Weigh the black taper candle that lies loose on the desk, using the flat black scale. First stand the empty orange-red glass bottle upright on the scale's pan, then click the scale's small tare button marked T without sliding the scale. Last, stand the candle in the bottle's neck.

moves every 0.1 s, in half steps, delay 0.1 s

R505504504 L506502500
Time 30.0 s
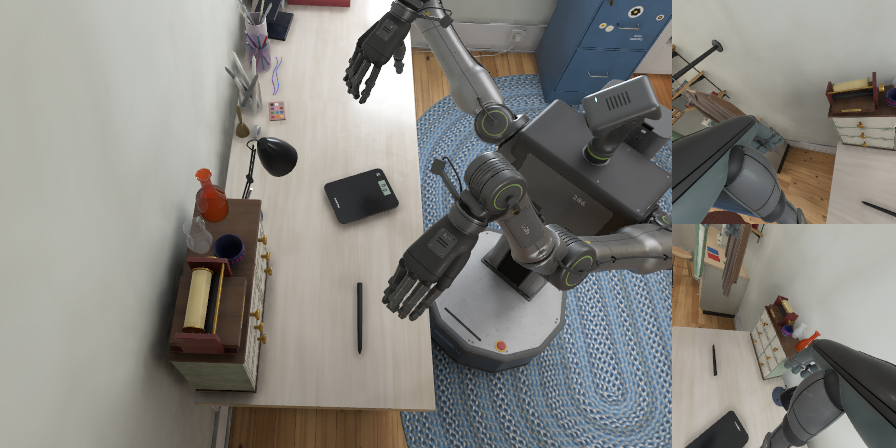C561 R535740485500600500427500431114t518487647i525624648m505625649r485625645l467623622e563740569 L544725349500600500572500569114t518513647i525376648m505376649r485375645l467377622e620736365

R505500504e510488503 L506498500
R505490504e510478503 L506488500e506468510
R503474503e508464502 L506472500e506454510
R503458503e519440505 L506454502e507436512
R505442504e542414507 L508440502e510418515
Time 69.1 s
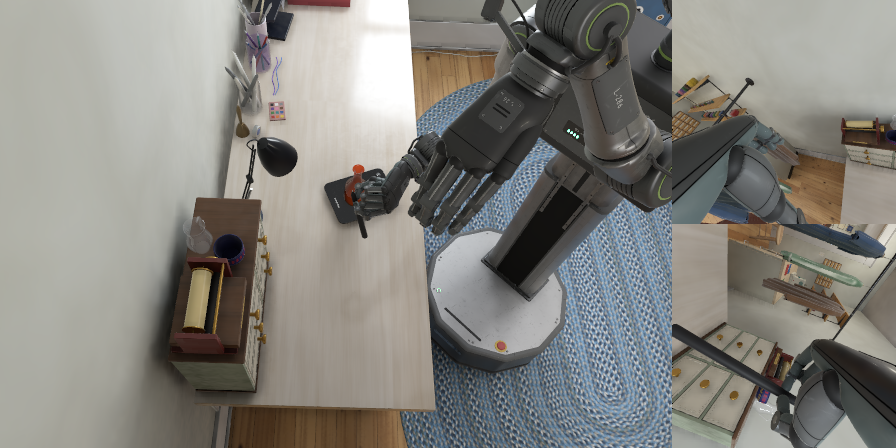C561 R519790433404527503495493400000t522542628i523567629m508554574r488551566l474550560e621818510 L544646349500600500573500569114t518513647i525376648m505376649r485375645l467377622e619657365

R502500613502552499500
R504500613502552499500
R504500613502554499500
R506500614502554499500
R507500612502554501500
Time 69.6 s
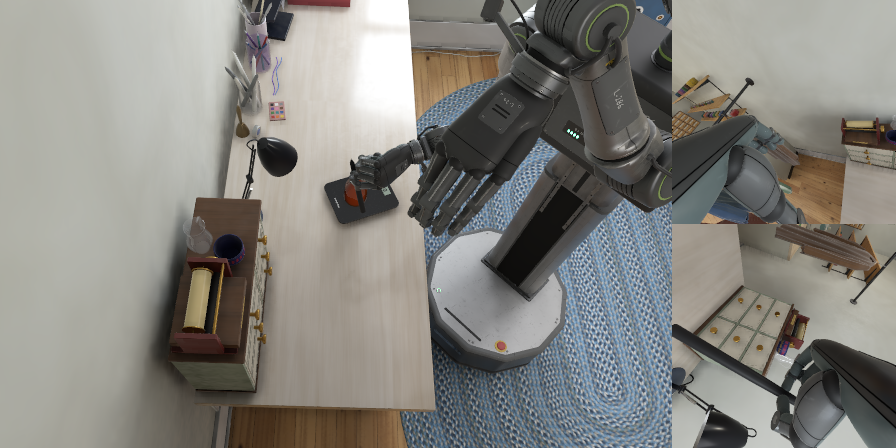C561 R519790458411529536461494408000t522542628i523567629m508554574r488551566l474550560e628817514 L543646349500600500572500569114t518513647i525376648m505376649r485375645l467377622e619657365

R509502612502552499500
R509500612502552499500
R509500610502552499500
R509500610502552499500
R509500604502550499500
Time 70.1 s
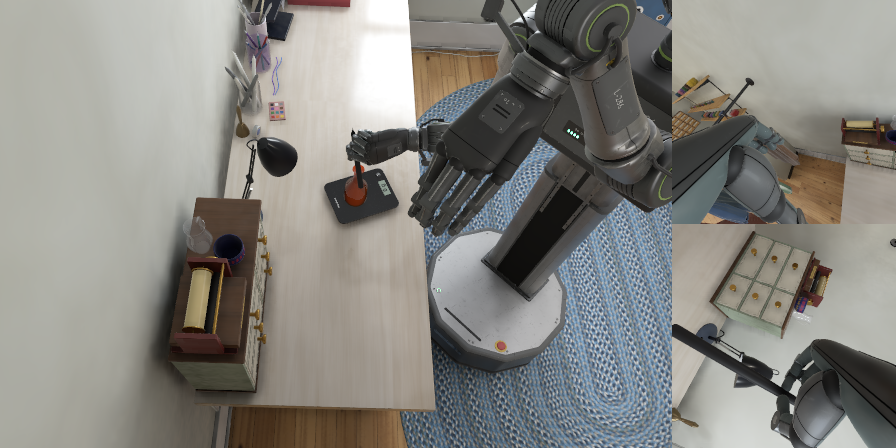C561 R521790482430529565431496428000t522542628i523567629m508554574r488551566l474550560e626816520 L543646349500600500572500569114t518513647i525376648m505376649r485375645l467377622e619657365

R508502598502548499500
R509512573502536499500
R508522548500526500500
R506522522
hold
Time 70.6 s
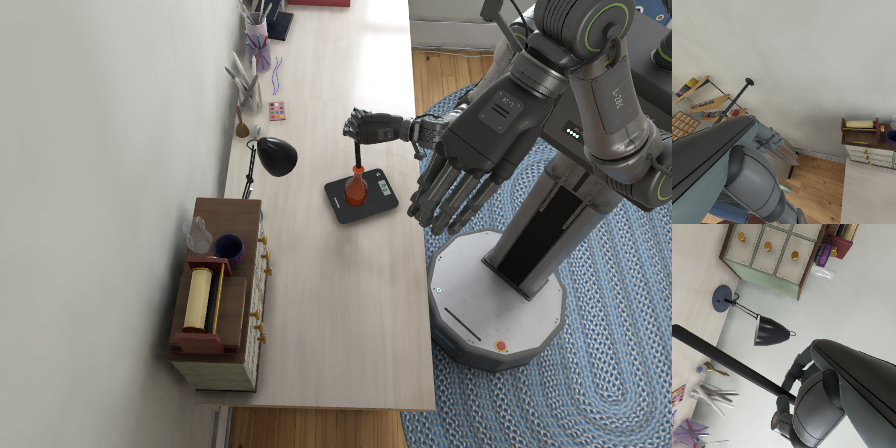C561 R522792501452529583413497451000t522542628i523567629m508554574r488551566l474550560e618814528 L543646349500600500573500569114t518513647i525376648m505376649r485375645l467377622e619657365

R504506501
hold
hold
hold
R504508499501500498500
R505518497
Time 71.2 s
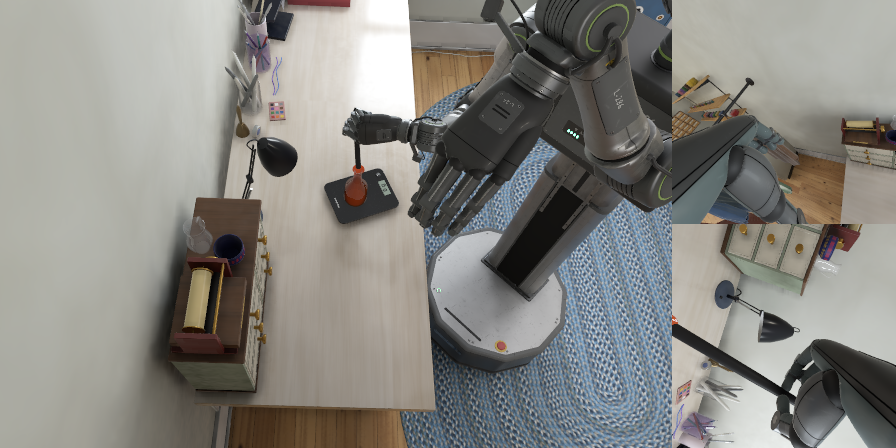C561 R523793503454529584412497453000t522542628i523567629m508554574r488551566l474550560e619814528 L543646349500600500572500569114t518513647i525376648m505376649r485375645l467377622e620657365

R505524497
R504524499501500498500
R504522499
R501522502
R497516510
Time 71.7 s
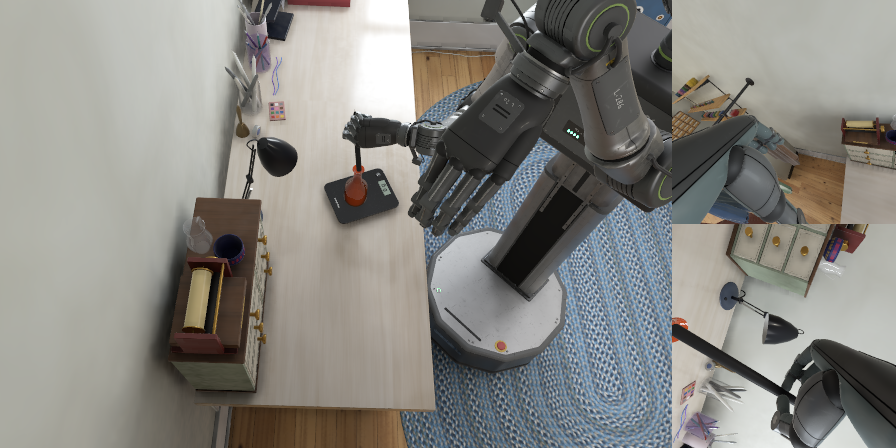C561 R523797502455529584412498453000t522542628i523567629m508554574r488551566l474550560e621814527 L543646349500600500572500569114t518513647i525376648m505376649r485375645l467377622e620657365

R493510517499496502500
R499506510503486505500
R507502496508474510500
R517500484511464513500
R521498477512462516500
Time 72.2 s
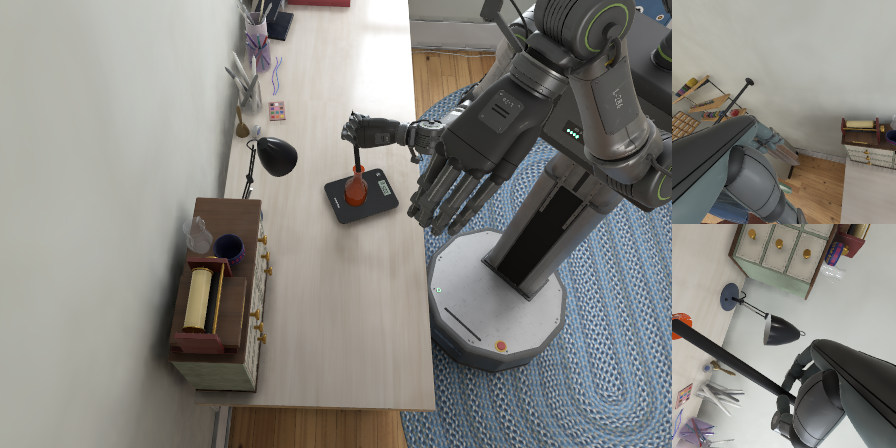C561 R522799504449527582415497448000t521542628i522567629m508554574r488551566l474550560e624812533 L543646349500600500572500569114t518513647i525376648m505376649r485375645l467377622e619657365

R520500474515484512500
R516500473516510509500
R512502472517530507500
R512504470517536505500
R518508465517528507500
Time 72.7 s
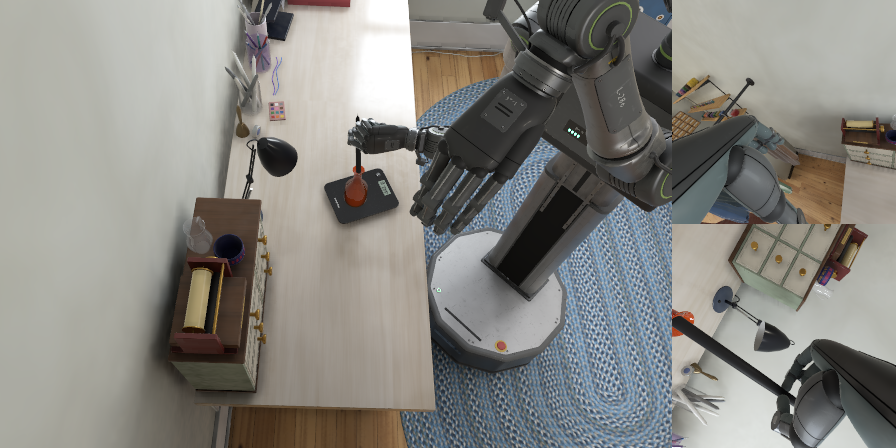C561 R524798499442515580419497442000t521542628i522567629m508554574r488551566l474550560e636814526 L544646349500600500572500569114t518513647i525376648m505376649r485375645l467377622e620657365

R522510465513516506500
R520510474
R514508487504502501500
hold
R502506499
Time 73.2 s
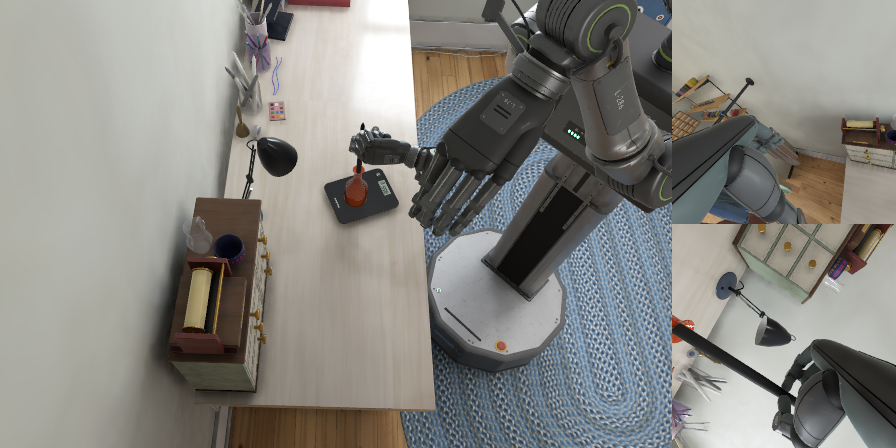C561 R528798493452506588412498452000t520543628i522567629m508554574r488551566l474550560e640817509 L544646349500600500572500569114t518513647i525376648m505376649r485375645l467377622e619657366

hold
hold
R497502512497508497500
R492498523491516493500
R485498531489526493500
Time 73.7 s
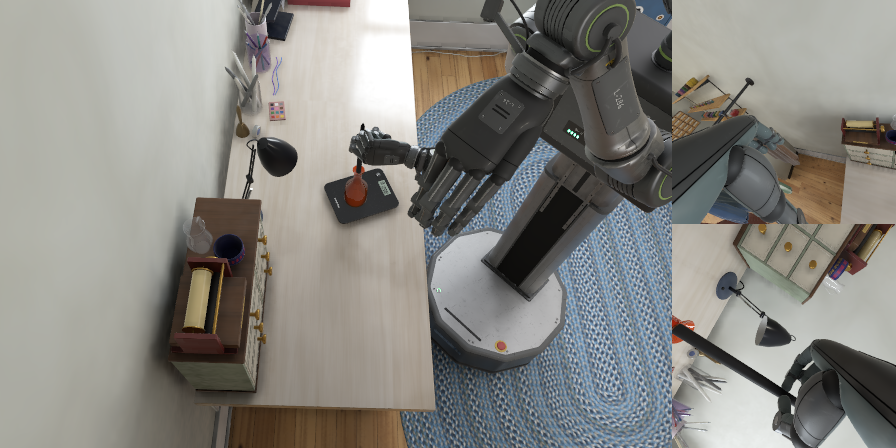C561 R527798494454507588411498454000t520543628i522567629m508554574r488551566l474550560e637817510 L544646349500600500572500569114t518513647i525376648m505376649r485375645l467377622e619657366

R484500529489532493500
R486502519493538494500
R494502507497542495500
R501502498501544496500
R504502495502542499500
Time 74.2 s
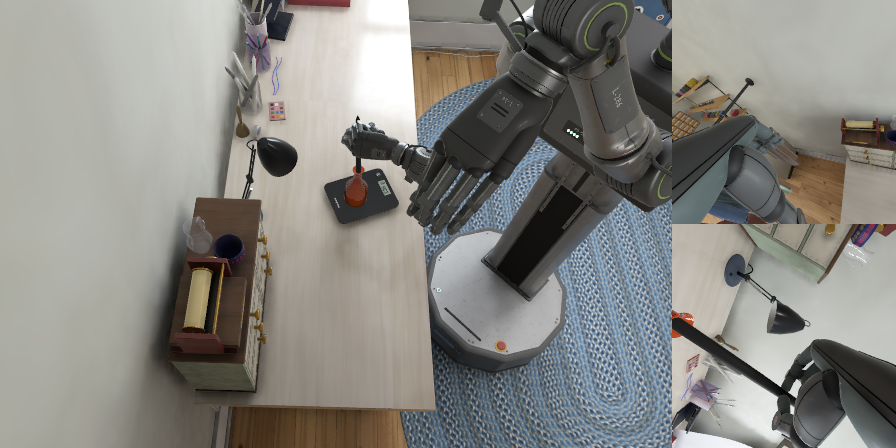C561 R525799499476514596403501476000t521542628i523567629m508554574r488551566l474550560e619818507 L543646349500600500573500569114t518513647i525376648m505376649r485375645l467377622e619657365

R504500493504536501500
R505502491506526502500
R508502488505506504500
R512502485507488504500
R518502478509480507500
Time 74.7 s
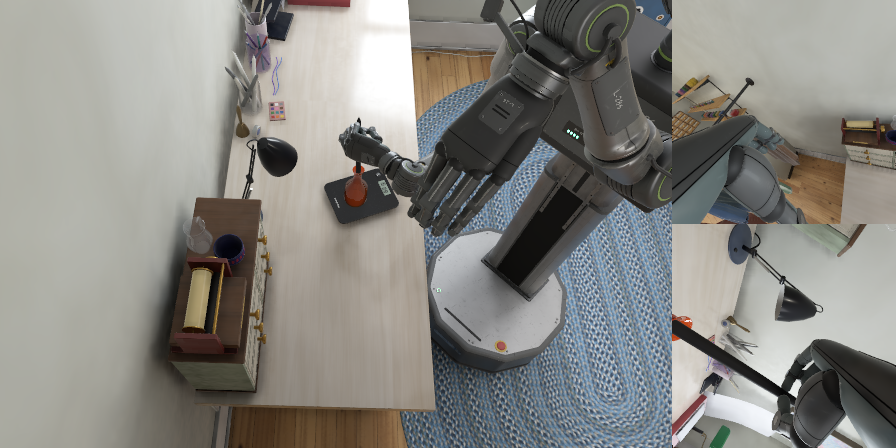C561 R526799498495511599400501495000t521542628i523567629m508554574r488551566l474550560e612818501 L543646349500600500572500569114t518513647i525376648m505376649r485375645l467377622e619657365

R521502475509484507500
R517500478
hold
hold
R500502500502500501500
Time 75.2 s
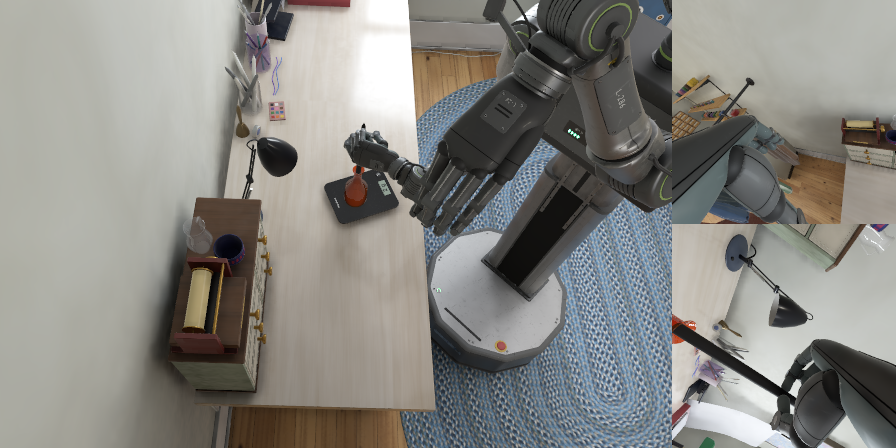C561 R529798494485506599401498486000t521542628i523567629m508554574r488551566l474550560e622818498 L544646349500600500572500569114t518513647i525376648m505376649r485375645l467377622e620657366

hold
hold
R504516499
R505536497
R504560499
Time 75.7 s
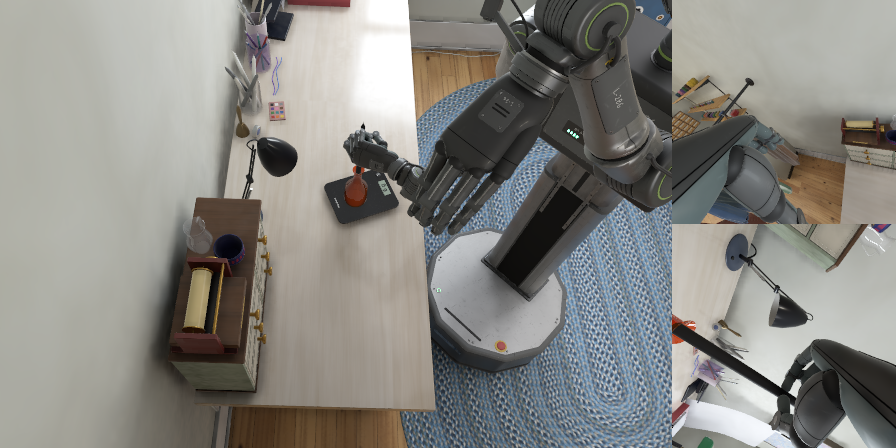C561 R528800494486506599401498486000t521542628i523567629m508554574r488551566l474550560e623818498 L544646349500600500572500569114t518513647i525376648m505376649r485375645l467377622e619657365

R504576499
R504586501
R504592501
R502594501
R502596499
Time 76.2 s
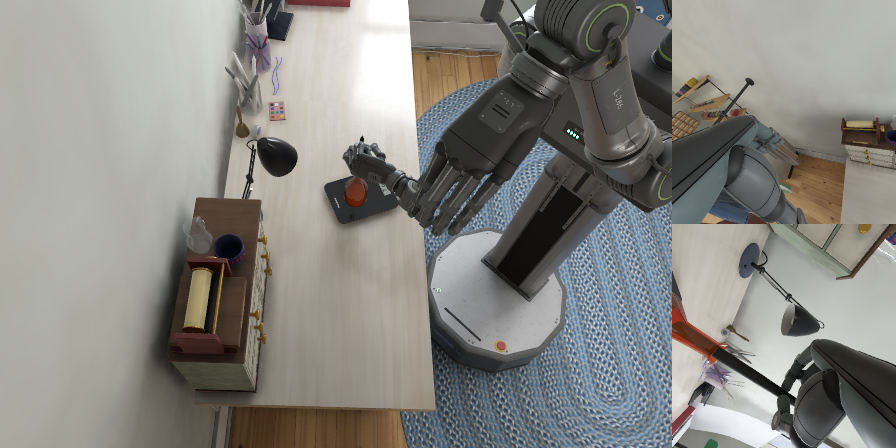C561 R528814494486505599401498486000t521542628i523567629m508554574r488551566l474550560e626818499 L543646349500600500572500569114t518513647i525376648m505376649r485375645l467377622e619657366

R502594499
R502588499t502507497i501491494
R504570501
R504550501
R504528501
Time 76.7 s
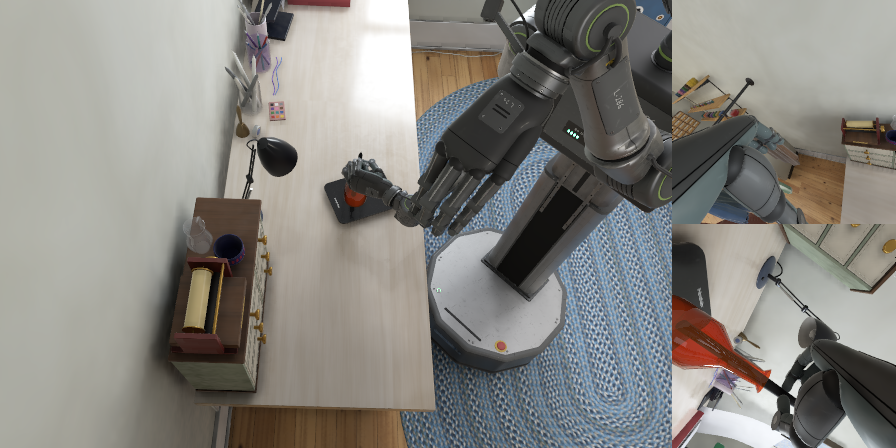C561 R528832494486505599401498486000t521542628i522567629m508554574r488551566l474550560e626818499 L543646349500600500572500569114t518513647i525376648m505376649r485375645l467377622e619657365

R502514501
hold
hold
hold
Rt501506498i501493496
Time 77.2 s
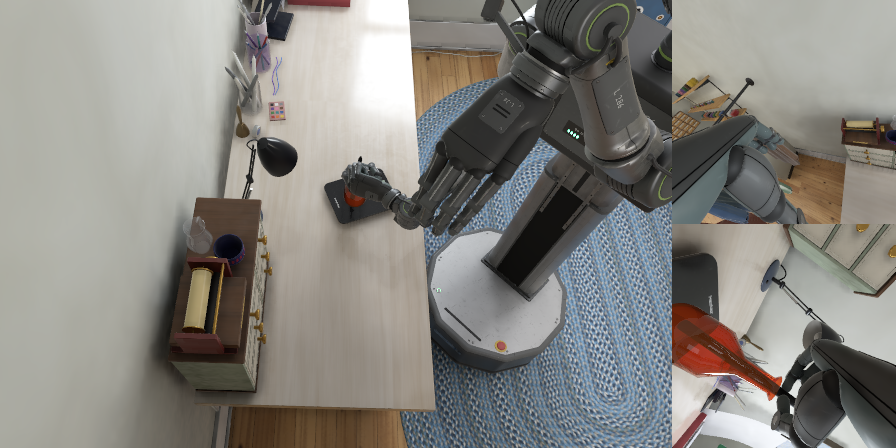C561 R529836494486505599401498486000t521542628i522567629m508554574r488551566l474550560e626818499 L543646349500600500572500569114t518513647i525376648m505376649r485375645l467377622e619657366

Rt500502500i500498499
Rt500499500i500501500
hold
Rt500499500i500501500
Rt500499500i500501500
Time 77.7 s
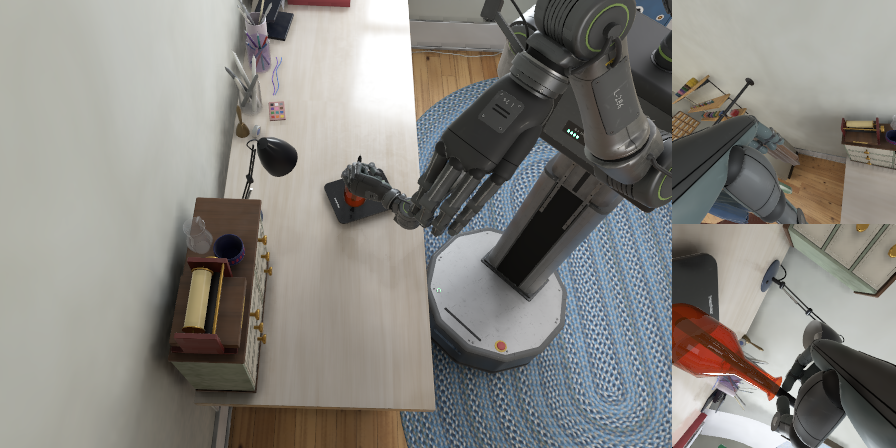C561 R528836494486506599401498486002t521541628i522568629m508554574r488551566l474550560e626818499 L543646349500600500572500569114t518513647i525376648m505376649r485375645l467377622e619657366

Rt500497500i499503500
Rt500492500i499508500m500499504r500498503l501498502
Rt500490502i499511500m500498508r500499505l500499504
Rt499490501i498512500m500498509r500496506l501498507
Rt499491501i499510500m500499508r500499507l501498506
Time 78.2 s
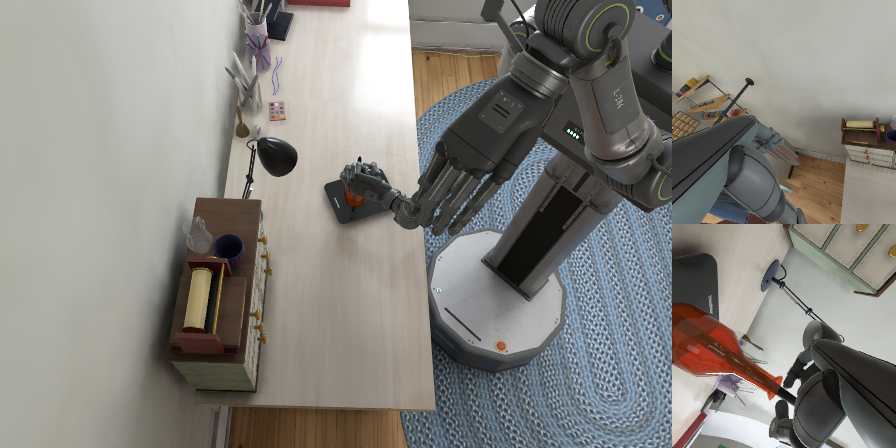C561 R528836494486506599401498486013t521534628i521576629m508552578r488550569l474549562e626818499 L543646349500600500572500569114t518513647i525376648m505376649r485375645l467377622e619657366

Rt499495499m500500506l500500504
Rr500501504l500500502
Rl500500502
Rm500500501r500500502l501499502
hold
hold
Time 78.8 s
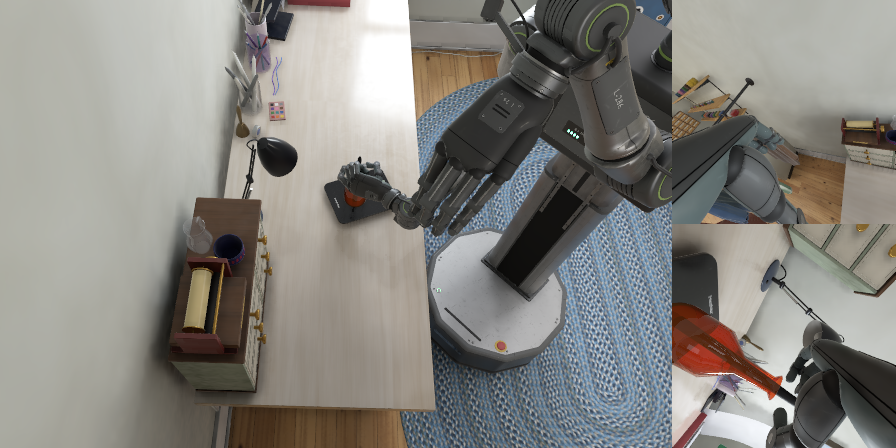C561 R528836494486506599401498486025t520526628i520586629m508551588r488548578l475547570e626818499 L543646349500600500572500569114t518513647i525376648m505376649r485375645l467377622e619657366

hold
R503500497
R505498483
R508494465
R507488444
R503480428
R485466419
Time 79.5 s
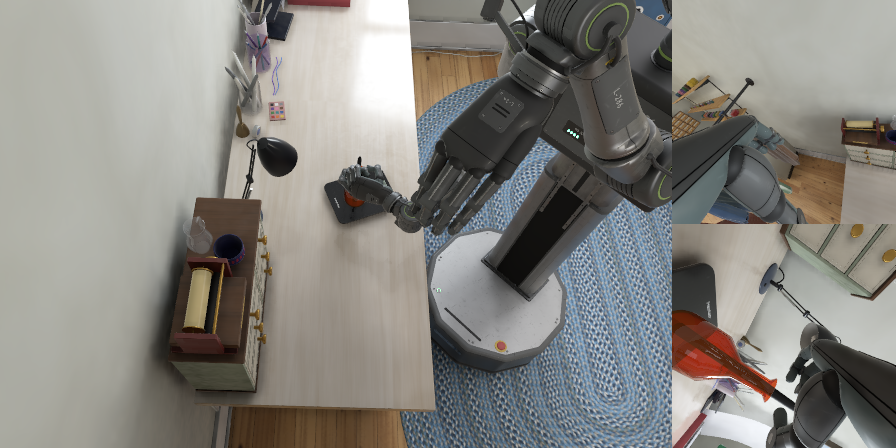C561 R529835489485506599401498486025t520526628i520586629m508551588r488548578l475547570e626818495 L543646349500600500572500569114t518513647i525376648m505376649r485375645l467377622e619657365

R468452414
R452442416
R450442424
R457452438
R470464457
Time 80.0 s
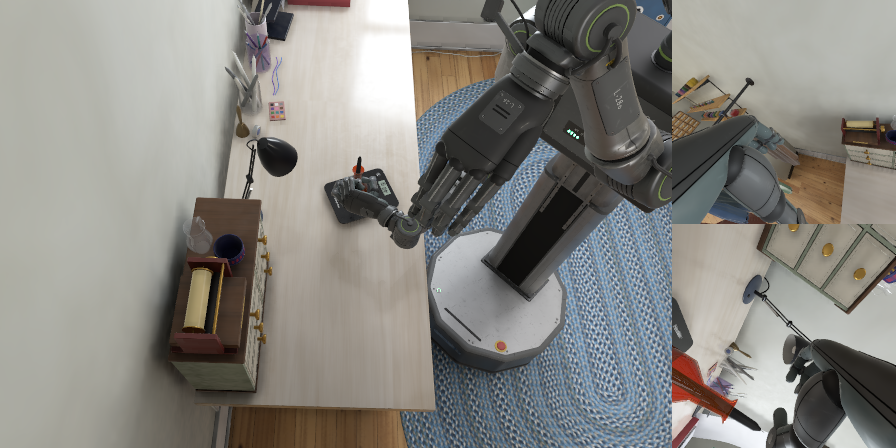C561 R521824471486505599401498486025t520526628i520586629m508551588r488548578l475547570e615817479 L543646349500600500572500569114t518513647i525376648m505376649r485375645l467377622e619657366

R484478475
hold
hold
hold
hold
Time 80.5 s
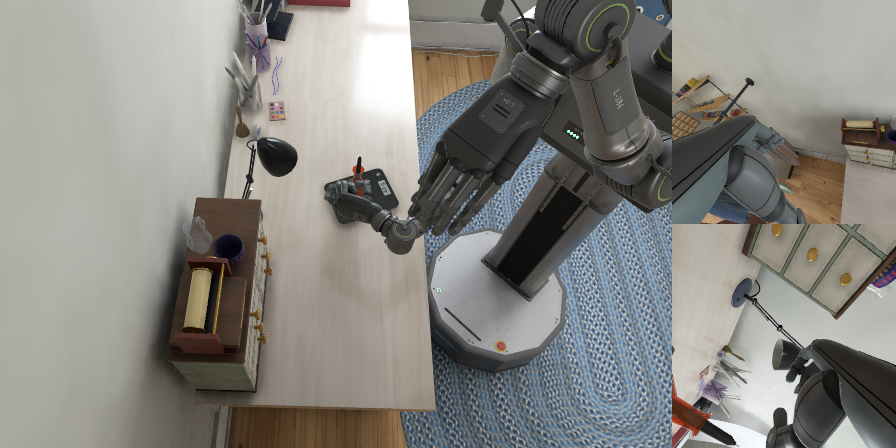C561 R518821466486506599401498486025t520526628i520586629m508551588r488548578l475547570e612816477 L543646349500600500572500569114t518513647i525376648m505376649r485375645l467377622e619657366

hold
hold
hold
hold
hold
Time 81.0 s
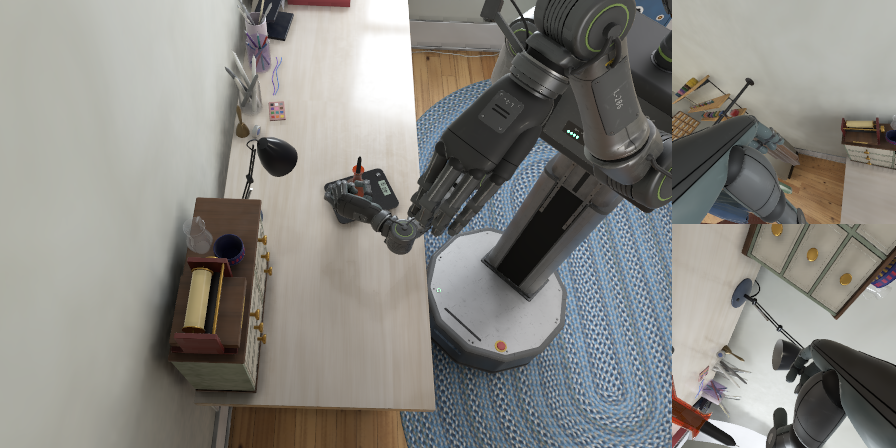C561 R518821466485506599401498486025t520526628i520586629m508551588r488548578l475547570e612816477 L543646349500600500572500569114t518513647i525376648m505376649r485375645l467377622e619657366

hold
hold
hold
hold
hold
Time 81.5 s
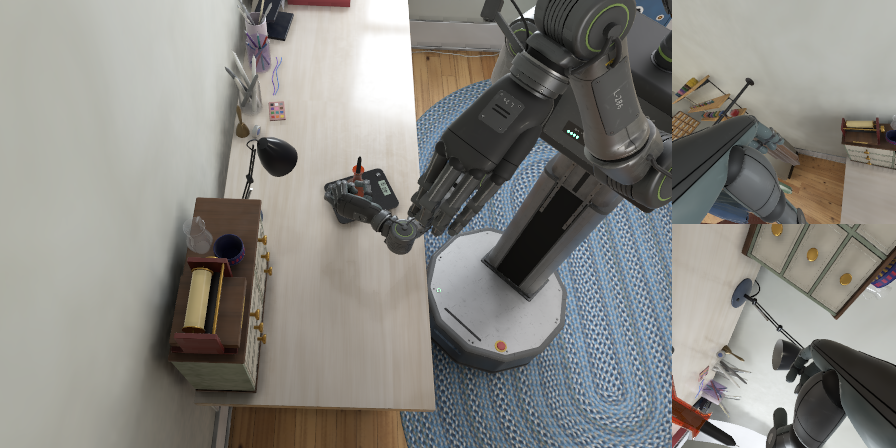C561 R518821466485506599401498486025t520526628i520586629m508551588r488548578l475547570e612816477 L543646349500600500572500569114t518513647i525376648m505376649r485375645l467377622e619657366

done
